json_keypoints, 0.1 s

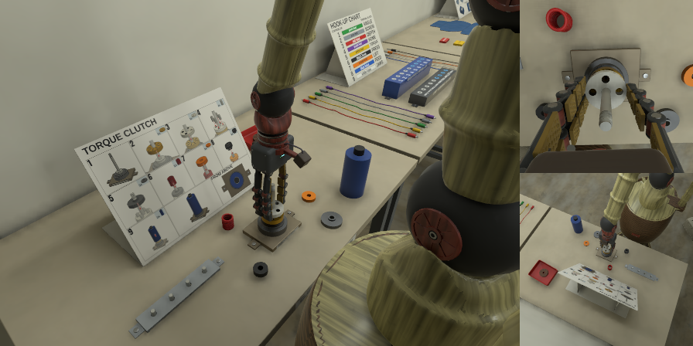R 415 -136 89, -1 0 -100, 1 -100 0, 54. Base. Camera 31 339 638, 53 -60 -60, -76 -65 -2
{"arm": {"points": [415.3, -135.9, 209.1, 414.3, -98.8, 89.2, 415.0, -172.4, 89.0]}, "base": [0.0, 0.0, 0.000]}

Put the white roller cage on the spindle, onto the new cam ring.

{"arm": {"points": [413.7, -135.5, 199.7, 413.7, -100.2, 79.7, 414.3, -171.0, 79.7]}, "base": [0.2, -0.1, 0.000]}
